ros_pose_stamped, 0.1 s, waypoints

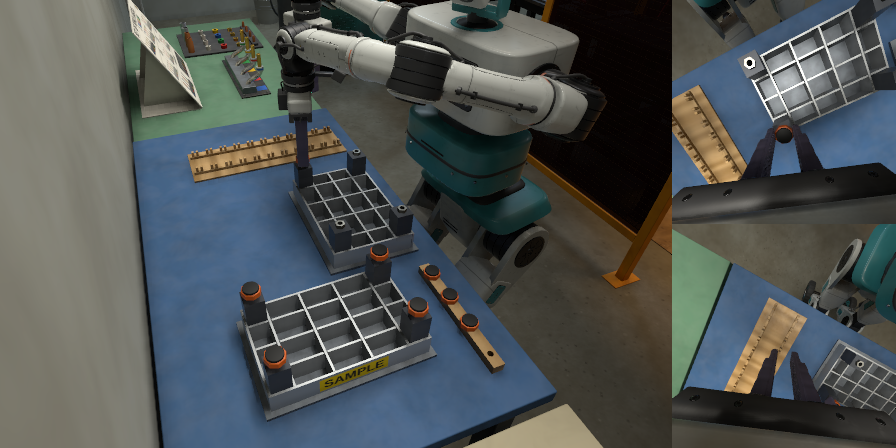R 288 -321 194, 1 1 -100, -20 98 1, 24. L 401 -131 121, -1 -1 -100, 42 91 -1, 32. Base. Camera 777 705 687, -37 -67 -64, -87 48 0
right_pose: {position: {x: 0.2876, y: -0.3207, z: 0.1943}, orientation: {x: -0.103, y: 0.995, z: 0.003, w: 0.004}}
right_gripper: {position: 0.0238}
left_pose: {position: {x: 0.4014, y: -0.1314, z: 0.1208}, orientation: {x: -0.215, y: -0.977, z: 0.003, w: 0.002}}
left_gripper: {position: 0.0324}
base: {forward: 0.0000, left: 0.0000, turn_left: 0.000}

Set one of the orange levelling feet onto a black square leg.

right_pose: {position: {x: 0.2880, y: -0.3211, z: 0.1938}, orientation: {x: -0.100, y: 0.995, z: 0.003, w: 0.001}}
left_pose: {position: {x: 0.4017, y: -0.1309, z: 0.1172}, orientation: {x: -0.447, y: -0.895, z: 0.003, w: 0.003}}
left_gripper: {position: 0.0003}
base: {forward: -0.0001, left: 0.0000, turn_left: 0.000}
